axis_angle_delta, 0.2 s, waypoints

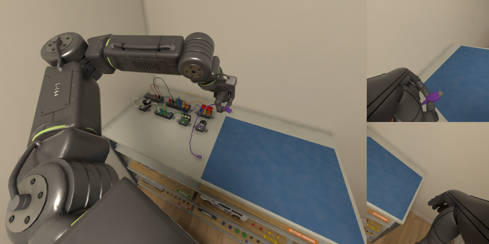R 344 -420 310, 0 0 -100, 100 1 0, 81, tips 13 -10 103, 18 89 104, 3 90 105, -11 90 102, -24 88 86. L 458 137 343, -5 -23 -97, -99 12 2, 4, tips 15 -27 90, 15 -48 92, 5 -38 54, -9 -36 47, -18 -35 43. Base. Head 37 46. Camera 117 47 624, 56 42 -72, 60 -80 0

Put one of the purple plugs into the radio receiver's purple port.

right position: 0.0 0.0 0.0; rotation: -0.86 0.46 -0.22 0.1; thumb: 0.0 0.0 0.0; index: 0.0 0.0 0.0; ring: 0.0 0.0 0.0
left position: 1.8 5.7 -3.6; rotation: 0.64 -0.09 0.77 4.5; gripper: 0.0; thumb: 0.0 -0.8 -0.3; index: 0.1 0.8 -0.4; middle: 0.0 0.0 -0.1; ring: 0.0 0.0 0.0; little: 0.0 0.0 0.0
base: 0.0 0.0 0.0
